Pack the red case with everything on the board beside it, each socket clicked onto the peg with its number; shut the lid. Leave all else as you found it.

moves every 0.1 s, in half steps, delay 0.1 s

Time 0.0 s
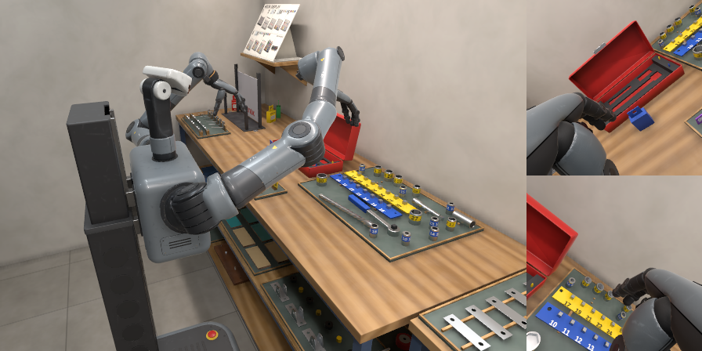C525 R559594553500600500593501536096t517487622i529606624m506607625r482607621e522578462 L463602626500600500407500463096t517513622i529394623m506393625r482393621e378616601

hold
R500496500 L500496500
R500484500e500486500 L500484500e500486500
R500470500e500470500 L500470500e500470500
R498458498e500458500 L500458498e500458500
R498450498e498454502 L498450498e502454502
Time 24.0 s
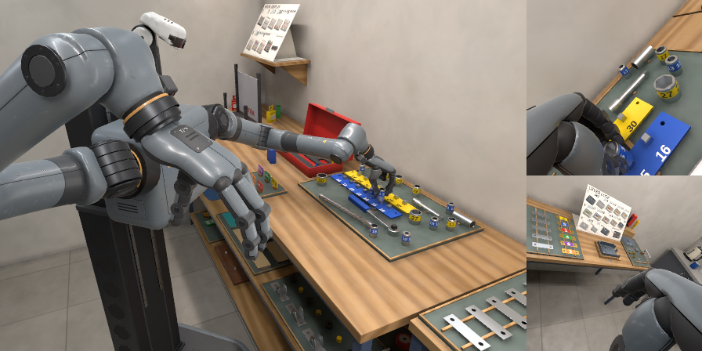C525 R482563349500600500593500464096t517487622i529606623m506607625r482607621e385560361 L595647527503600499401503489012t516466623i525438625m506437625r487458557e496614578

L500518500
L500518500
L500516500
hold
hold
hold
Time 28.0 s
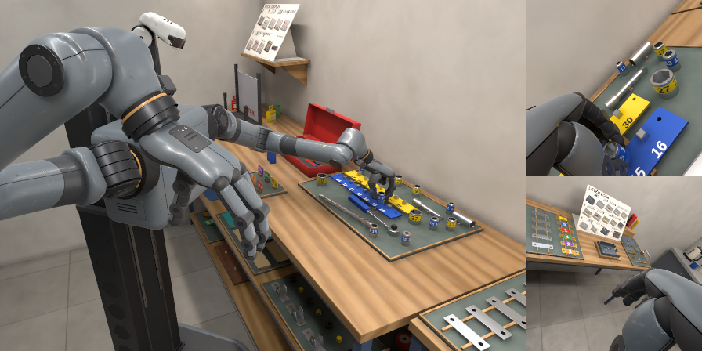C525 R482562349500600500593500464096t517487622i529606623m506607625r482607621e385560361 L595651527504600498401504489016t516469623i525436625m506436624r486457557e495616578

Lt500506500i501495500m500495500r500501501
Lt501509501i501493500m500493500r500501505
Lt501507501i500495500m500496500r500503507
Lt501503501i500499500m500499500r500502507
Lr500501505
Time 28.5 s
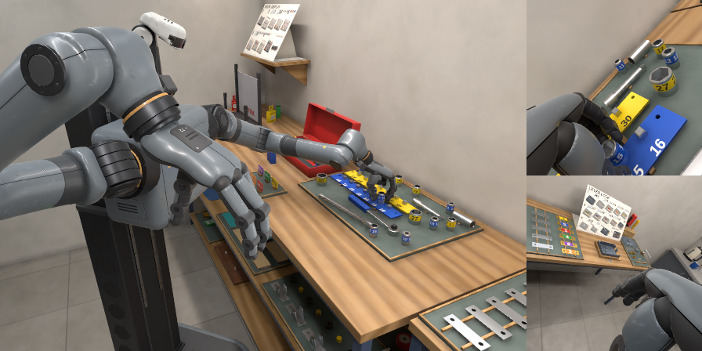C525 R482562349500600500593500464096t517487622i529606623m506607625r482607621e385560361 L595652527503600498401503489031t517477623i526429625m506429625r487459561e495616578

Lt500499500
L500496500
L500480500
L502460502t500503500i500497500m500497500
L512442516t500505500i501494500m500495500
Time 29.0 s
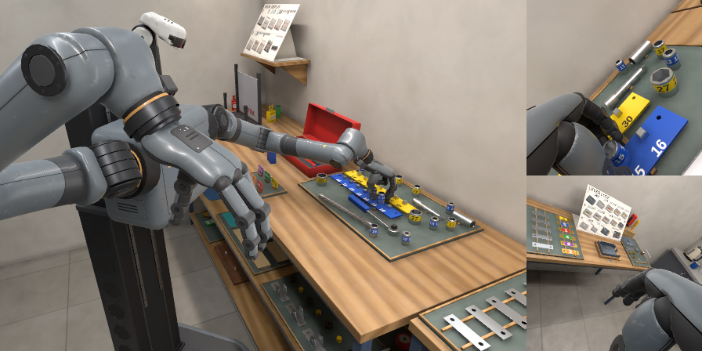C525 R482562349500600500593500464096t517487622i529606623m506607625r482607621e385560361 L595649528503600498401503489031t517477623i526430625m506430625r487460566e495615578

L526438536502498502500
L546462562502498504500t500503500i500497500
L562492582500496504500
L568508592500496504500
L568508592500496504500
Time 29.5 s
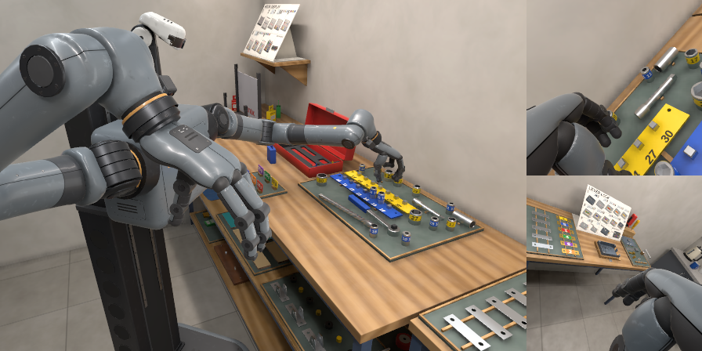C525 R482562349500600500593500464096t517487622i529606623m506607625r482607621e385560361 L604639540501600499401501487041t517482623i526424625m506425625r487460566e500610578

L566508588502496504500
L560508580502496502500
L548506564
L532506544502498500500
L516502522
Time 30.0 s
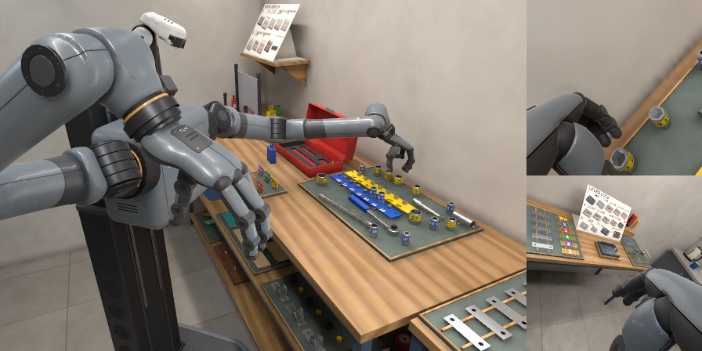C525 R482563349500600500593500464096t517487622i529606623m506607625r482607621e385560361 L620641562497600499401497484041t517482623i526424625m506425625r487460566e509605572

hold
L500500500500500500500
hold
hold
L498524500500500496500
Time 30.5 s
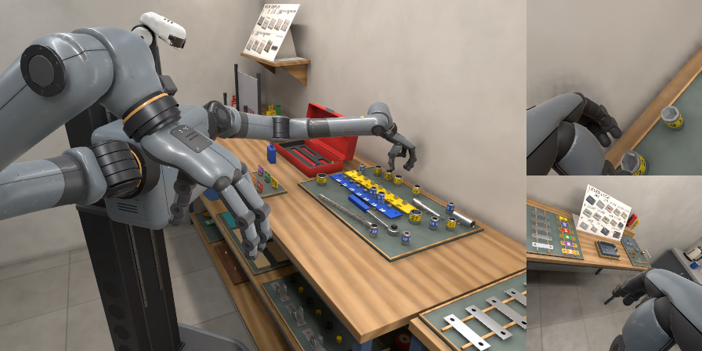C525 R482562349500600500593500464096t517487622i529606623m506607625r482607621e385560361 L623642565497600500401497484041t517482623i526424625m506425625r487460566e511605570

L496544498500498494500t500497500i500503500m500503500e482516510
L494556500500498496500t500495500i500505500m500505500
L498550500t500495500i500505500m500505500
L500532500t500496500i500505500m500505500
Lt500496500i500505500m500505500
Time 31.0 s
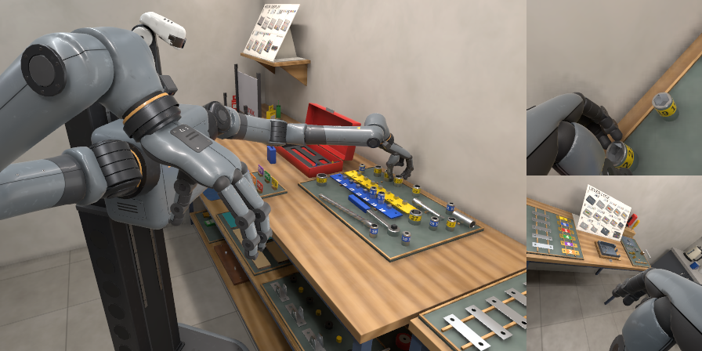C525 R482562349500600500593500464096t517487622i529606623m506607625r482607621e385560361 L622652565500600500401500483033t517478623i526429625m506429625r487460566e508608571

Li500505500m500505500
Lt500496500i499505500m500505500
Lt500499500i500501500m500501500
L500500500t502480494i499509497m500509496r500500499
Lt505461483i498519493m500518491r500500497
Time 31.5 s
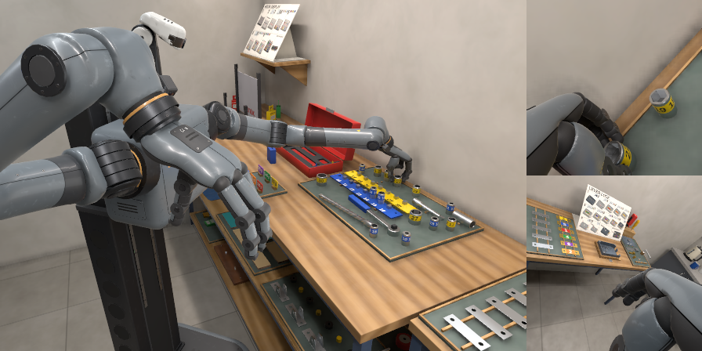C525 R482563349500600500593500464096t517487622i529606623m506607625r482607621e385560361 L622653565500600500401500483023t517474623i525434625m506434625r487460566e508609571

L500496500t507450472i498526489m500525487
L496476498t507452473i498526489m500524487r500500497
L492452496t508452472i498528488m500527486r500500497
L476432488502496498500
L458426476500488498500r500500497
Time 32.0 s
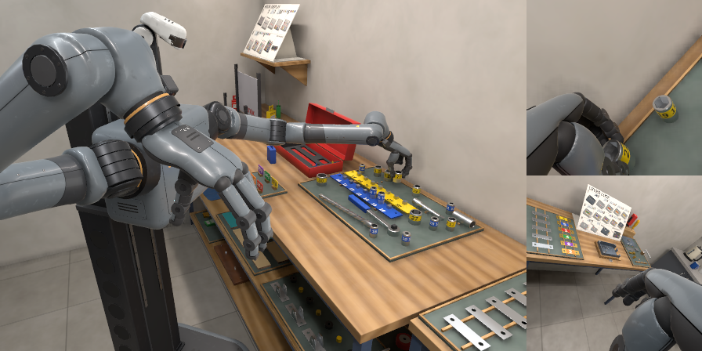C525 R482563349499600500593500464096t517487622i529606623m506607625r482607621e385560361 L621647564500600500402500483020t516471623i525435624m506434625r487460562e507607572

L436450464500470500500
L424482454500456500500r500499497
L432502458500458498500
L450504468498470498500
L472504482498484500500r500499499
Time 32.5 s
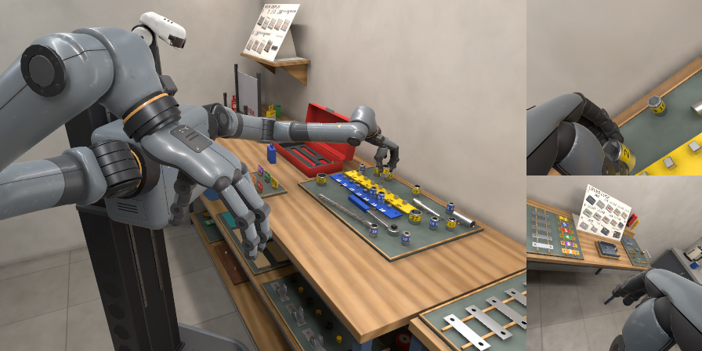C525 R482563349499600500593500464096t517487622i529606623m506607625r482607621e385560361 L603639554503600500412503453020t516471623i525435624m506434625r487459558e498609579

hold
hold
L500500500
L500502500500500502500
L502514500
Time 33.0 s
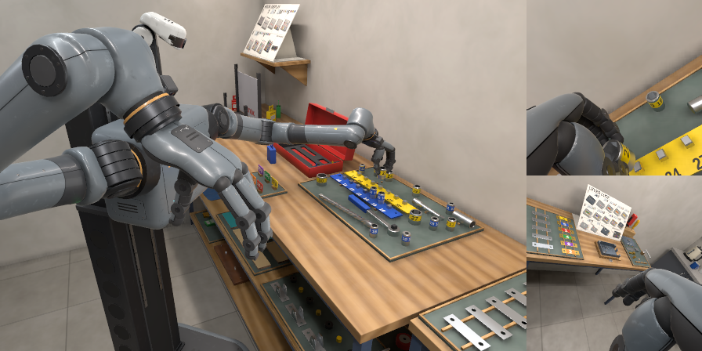C525 R482563349500600500593500464096t517487622i529606623m506607625r482607621e385560361 L602639553502600500413502451020t516471623i525435624m506434625r487458557e498610579

L504526500502498502500
L502532502
L502532500500498502500
L500532500
L500526500
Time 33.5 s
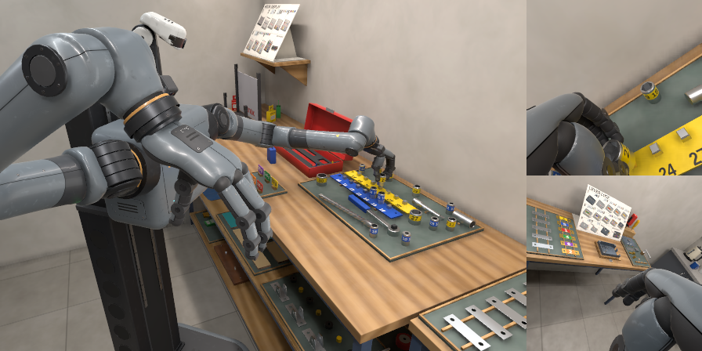C525 R482563349500600500593500464096t517487622i529606623m506607625r482607621e385560361 L603647553500600501414500450020t516471623i525435624m506434625r487458557e498612578

L498522500
L498524500
L500524500
L500520502
hold
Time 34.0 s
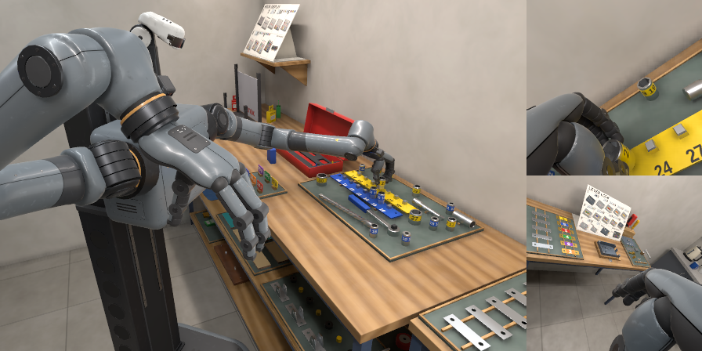C525 R482563349500600500593500464096t517487622i529606623m506607625r482607621e385560361 L603649553501600501414502450020t516471623i525435624m506434625r487458557e498613577

L500520502
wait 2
L500524502
L500530502
L498534502500502502500
L498538502
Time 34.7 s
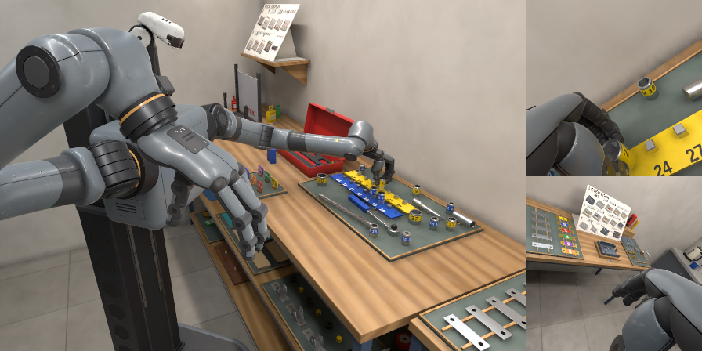C525 R481563349500600500593500464096t517487622i529606623m506607625r482607621e385560361 L603650553502600501414502450020t516471623i525435624m506434625r487458557e498614577

L500540502
L500536502498500504500
L500540502
L500542502
L500544502
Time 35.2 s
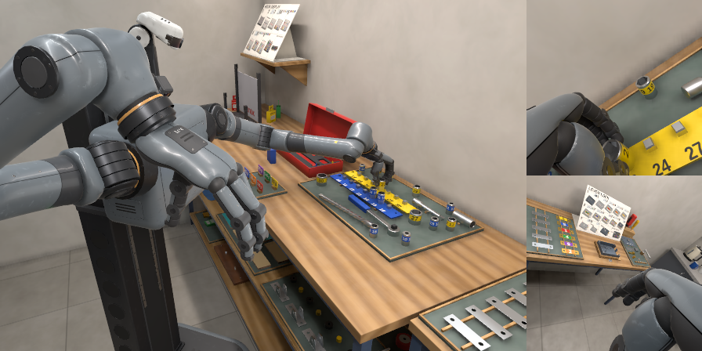C525 R481563349500600500593500464096t517487622i529606623m506607625r482607621e385560361 L603651553503600501413503450020t516471622i525435624m506434624r487458557e497614577

L500546502
hold
L500548502
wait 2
L500528502
L500512502t506462482i498521492m500521490r500499499
L500508502t502486496i499508498m500508497r500499500
Lt500501500i500499500m500499500r500501500
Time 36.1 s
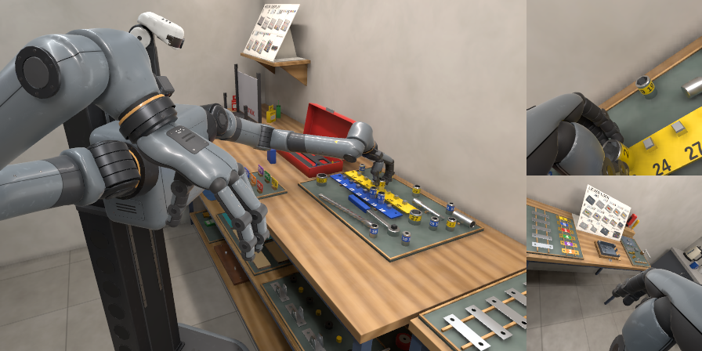C525 R482563349500600500593500464096t517487622i529606623m506607625r482607621e385560361 L603651553502600501413502450020t516471623i525435624m506434624r486458557e497614577

Lr500501501
Lt500501500i500498500m500498500
Lt500501500i500498500m500498500
Lt500506500i500495500m500495500r500500501
L500500500t500508500i501493500m500493500r500501505
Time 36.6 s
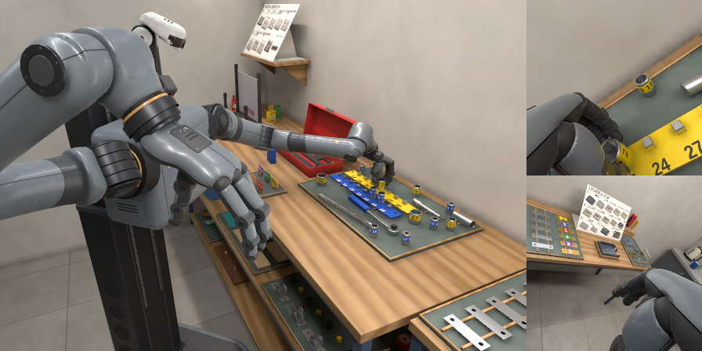C525 R482562349500600500593500464096t517487622i529606623m506607625r482607621e385560361 L603651553501600500413501451026t516474623i525432625m506431625r487458557e497614577

Lt500506501i500496500m500496500r500501505
Lt501502501r500501506
Lr500501505
hold
L500496500t500499500r500500502
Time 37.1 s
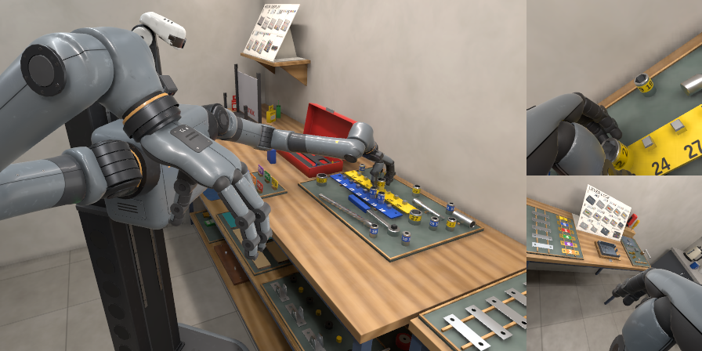C525 R482562349500600500593500464096t517487622i529606623m506607625r482607621e385560361 L603651553500600500413501450038t517481624i526426625m506426625r487460565e497614577

L500478500
L502456494t500499500
L512442468500498500500t500494499i500503499m500503499
L522442438t500498500i500502500m500502500
L532464408500496502500t500494499i500503500m500503499r500500499
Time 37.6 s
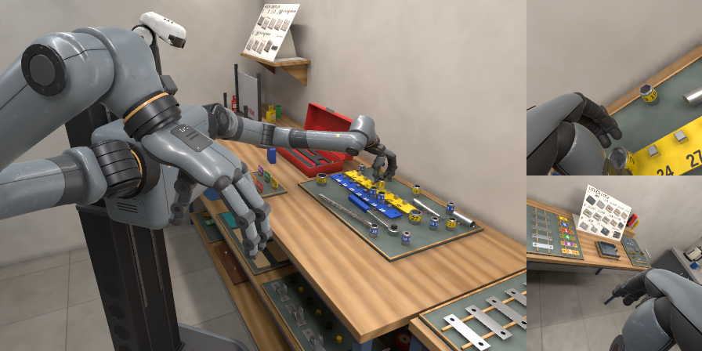C525 R482562350500600500593500464096t517487622i529606623m506607625r482607621e385560361 L604643551501600500413501450036t517479624i526427624m506427624r487460567e500612576

L538492390500496504500t500502500i500500501m500500501r500500501
L540506384500496502500t500502500r500500501
L540506384498496502500i500499500m500499500
L540506386498494502500
L540506386
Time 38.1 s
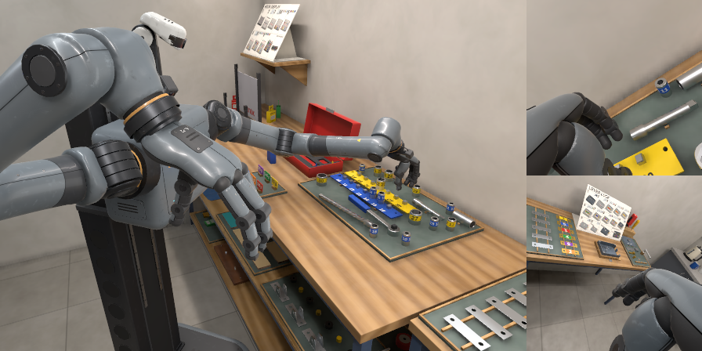C525 R482563349500600500593500464096t517487622i529606623m506607625r482607621e385560361 L614640522498600500415499447033t517478623i526428625m506428625r487460567e517612555

L538506388500496500500r500500499
L536506396498496500500
L528504418
L520502444500498500500
L510502472
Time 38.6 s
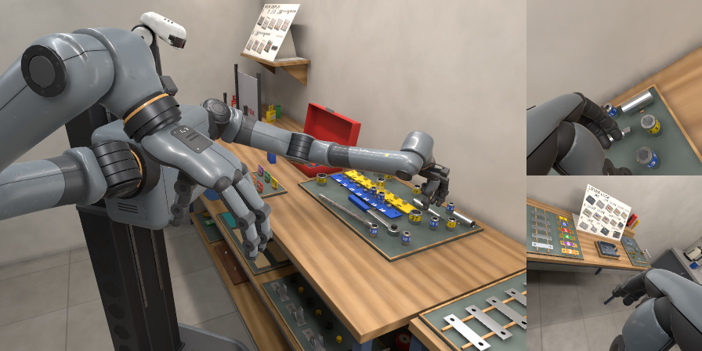C525 R482563349500600500593500464096t517487622i529606623m506607625r482607621e385560361 L623641494497600500417497444034t517478623i526428625m506428624r487460566e527607528

hold
hold
hold
hold
hold
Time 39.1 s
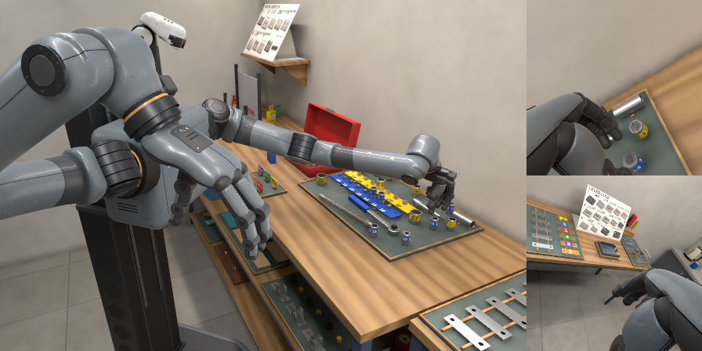C525 R482562349500600500593500464096t517487622i529606623m506607625r482607621e385560361 L625641490497600500418497443034t517478623i526428625m506428624r487460566e528605524

L500508500500492498500
L500518498500486494500
L500532498500488496500
L500542498500492498500t500498500i500503500m500502500e496508494
L500544500t500495500i500505500m500504500
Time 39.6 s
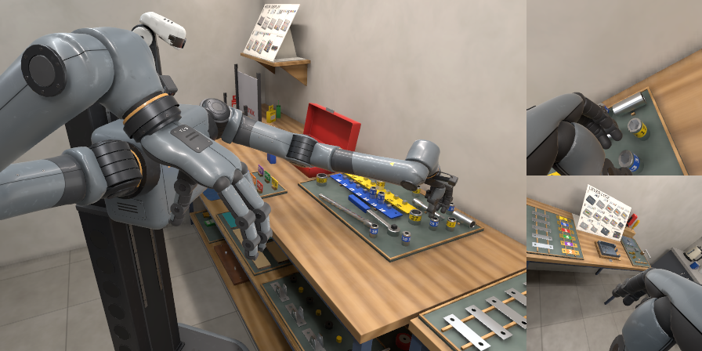C525 R482563349500600500593500464096t517487622i529606623m506607625r482607621e385560361 L625645490500600500422499438034t517478623i526428625m506428624r487460566e527607522

L500538500i500505500m500504500
L500524500t500496500i499505500m500504500
Lt500497500i499505500m500504500
Lt500497500i499505500m500504500
Lt500497500i499506500m500504500
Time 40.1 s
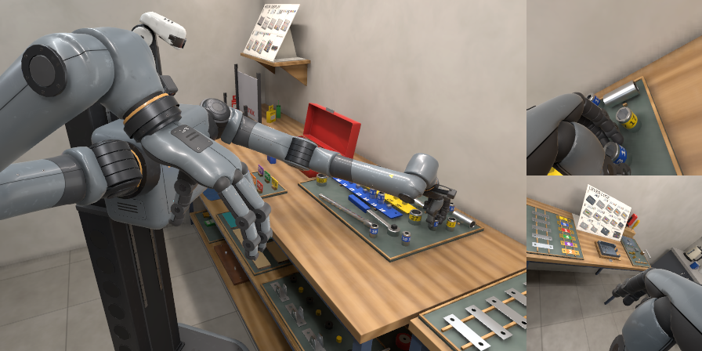C525 R482563349500600500593500464096t517487622i529606623m506607625r482607621e385560361 L625652490500600500423500436022t517473623i525435625m506433624r487460566e527608521

Lt500496500i499506500m500504500
Lt500501500i500501499m500505500
Lt501491498i500506498m500504499
L500496500t503470488i499516494m500512494r500500498
L500474500t505461482i498520492m500516491r500500497
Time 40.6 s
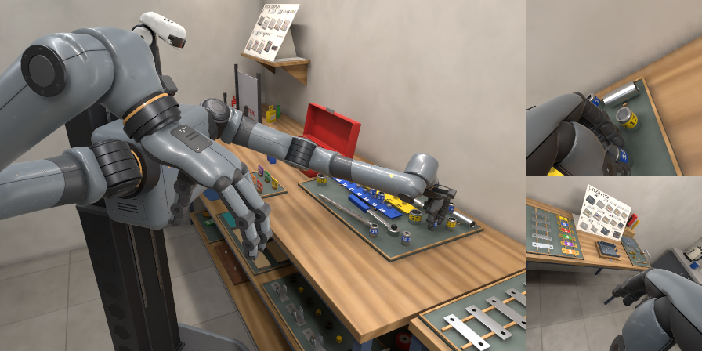C525 R482563349500600500593500464096t517487622i529606623m506607625r482607621e385560361 L625652490500600500423500436016t517472624i525440625m506438625r487460566e527608521

L498448504r500500497
L484426524500502500500i498520491m500517491r500500497
L468420548500504498500t506462481i498522490m500519490r500500497
L448444578502508498500t506458477i498524489m500521489r500500497
L432476600502510498500t507454473i498527487m500523487r500500497e460530628
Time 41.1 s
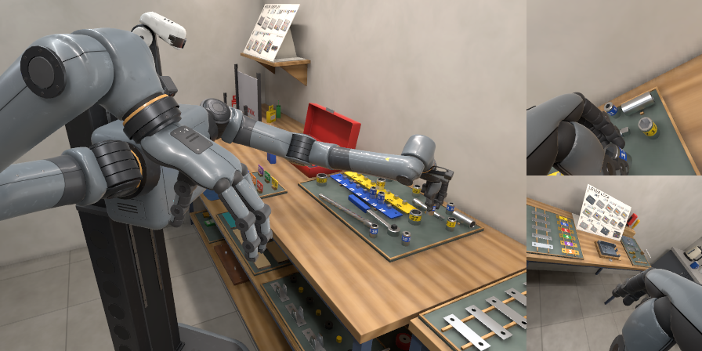C525 R482563349500600500593500464096t517487622i529606623m506607625r482607621e385560361 L622639494501600499422500437012t517468623i525441625m506438624r487460562e527608530

L426496610502510498500t508452471i498528486m500525486
L424498610502510498500r500499498
L424498608502512500500r500499498
L426498608502512500500
L428500606502510500500e410492602
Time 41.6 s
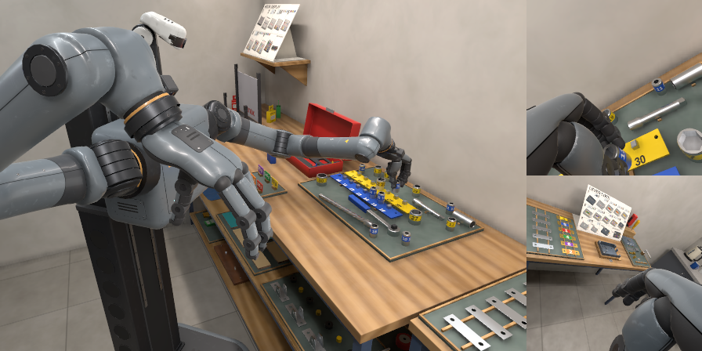C525 R482563349499600500593500465096t517487622i529606623m506607625r482607621e385560361 L603636523504600500416503445012t515468623i525442624m506438624r487459558e511615563

L432504600502510498500t510452470m500525485r500499499
L448512576502508500500
L466520548500504500500
L484516522
hold
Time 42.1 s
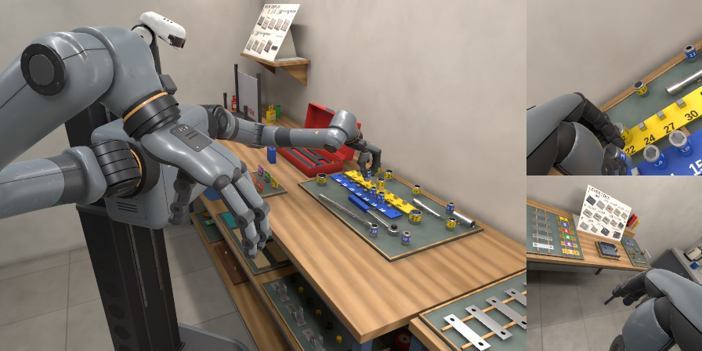C525 R482562350500600500593500464096t517487622i529606623m506607625r482607621e385560361 L587638545505600500413505452012t515468623i525441624m506438624r487458557e489614582

hold
L500500500502500502500
hold
L500498500500500500500
L500500500
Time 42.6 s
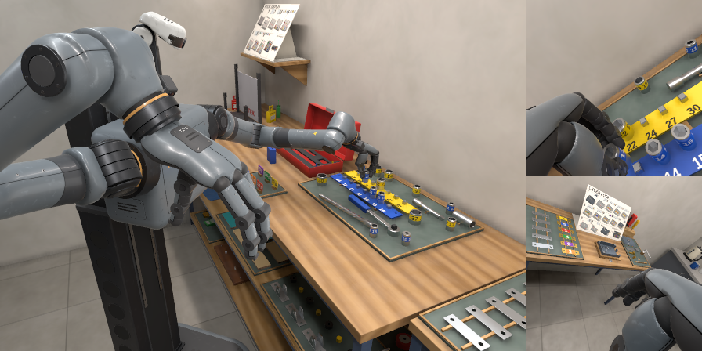C525 R482563349500600500593500464096t517487622i529606623m506607625r482607621e385560361 L587639546504600501412504452012t515468623i525441624m506438624r486458557e489614583

L504514500498494502500
L506530502496488504500
L506536502496490502500t511453471r500499500
L504538500498494500500
L500534500
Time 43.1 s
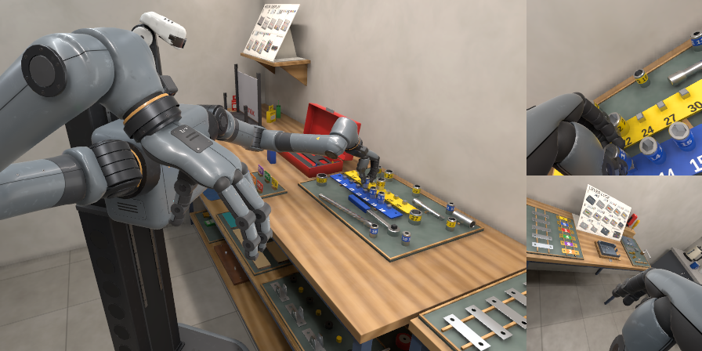C525 R482563349500600500593500464096t517487622i529606623m506607625r482607621e385560361 L588646546503600499416502446012t516468623i525441625m506438624r486457557e489617581

L498530500
L498528500
L500532500
L500536500
L498540502t508452470m500524486
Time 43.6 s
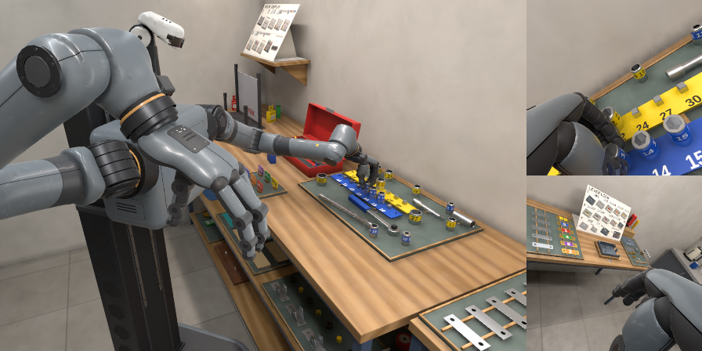C525 R481562349500600500593500464096t517487622i529606623m506607625r482607621e385560361 L588650546505600499416504446012t517468623i525441625m506438624r486457557e488618580

L500538502
L500540502
hold
L500540502498500506500
hold
hold
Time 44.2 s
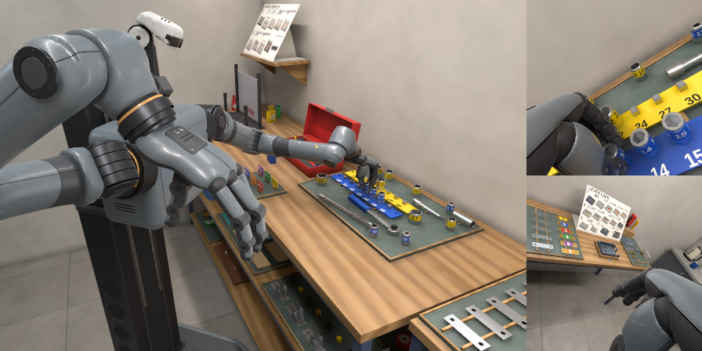C525 R481563349500600500593500464096t517487622i529606623m506607625r482607621e385560361 L588651546505600499416504445012t516468622i525441625m506438624r486457557e488619580

L500520502
L500506502t506462482i498521491m500519491
L500502502t502486496i499508498m500507498
Lt500501500i500499500m500500499
Lm500499500
